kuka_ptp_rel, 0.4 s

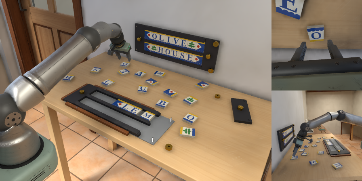R joints 5 66 42 52 -51 47 23, 824 156 911, 46 9 -89, -19 98 0, 56. Torso joints 510. Base. Camera -205 -673 1512, 69 50 -53, 59 -81 0

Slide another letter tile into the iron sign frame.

PTP_REL {A1 -0.02, A2 0.34, A3 0.32, A4 -0.15, A5 -0.55, A6 0.03, A7 0.24}
